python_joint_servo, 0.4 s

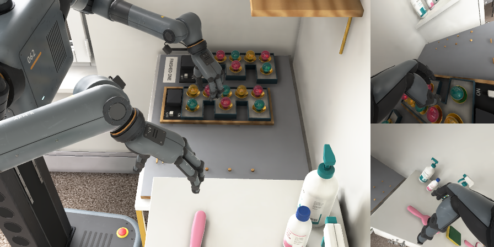R joints 71 111 -58 131 -93 61 -134, 449 -240 1161, -1 -1 -100, 100 1 -1, 96, tips 17 -13 122, 29 106 123, 6 107 125, -18 107 121. L joints -12 56 -9 120 61 -53 -18, 463 310 881, 2 0 -100, -77 64 -1, 40, tips 17 -18 124, 26 -75 125, 6 -74 125, -13 -40 67. Torso joints 730. Camera 586 -766 1850, -13 68 -72, 99 15 -3
right.servo_j([1.239, 1.933, -1.019, 2.284, -1.621, 1.064, -2.342])
right.gripper.move(0.096)
right.move_thumb(0.017, -0.013, 0.122)
right.move_index(0.029, 0.106, 0.123)
right.move_middle(0.006, 0.107, 0.125)
right.move_ring(-0.018, 0.107, 0.121)
left.servo_j([-0.212, 0.978, -0.154, 2.092, 1.062, -0.922, -0.306])
left.gripper.move(0.040)
left.move_thumb(0.017, -0.018, 0.124)
left.move_index(0.026, -0.075, 0.125)
left.move_middle(0.006, -0.074, 0.125)
left.move_ring(-0.013, -0.040, 0.067)
torso.move(0.730)

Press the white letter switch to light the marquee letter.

right.move_index(0.029, 0.106, 0.124)
left.servo_j([-0.251, 1.060, -0.137, 2.138, 1.307, -0.961, -0.628])
left.gripper.move(0.039)
left.move_thumb(0.017, -0.019, 0.124)
